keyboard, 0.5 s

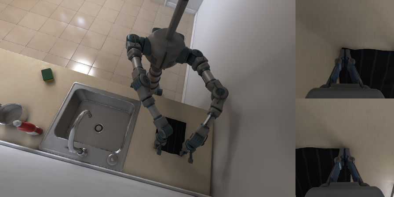R 241 1054 125, -5 95 -30, -98 1 20, 2. L 423 1052 84, -7 96 -28, -97 0 23, 1. Base. Camera 1076, 16 90 41, 99 -17 0

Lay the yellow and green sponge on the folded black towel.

R> a1 f1 z12 L> f1 s1 z13
